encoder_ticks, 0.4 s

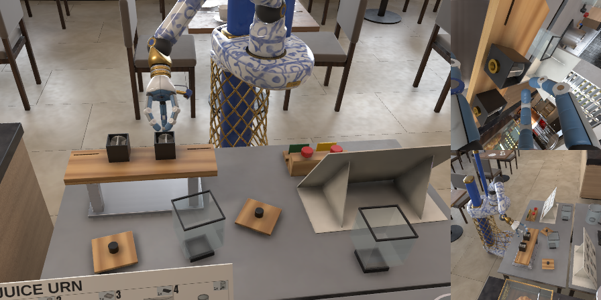R joints 56 47 -19 96 97 51 -126, 425 -516 241, 77 -21 -61, 58 -18 80, 78, tips 0 -111 129, 13 7 146, -13 8 147. Torso joints 590. Base. Camera 1341 -729 891, -72 32 -62, 38 92 3
2680,2577,1829,3144,3153,2625,614,78,0,-111,129,13,7,146,-13,8,147,590,0,0,2048

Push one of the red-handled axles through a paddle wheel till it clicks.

2669,2567,1825,3157,3144,2614,622,79,0,-100,137,19,11,147,-19,11,147,590,0,0,2048
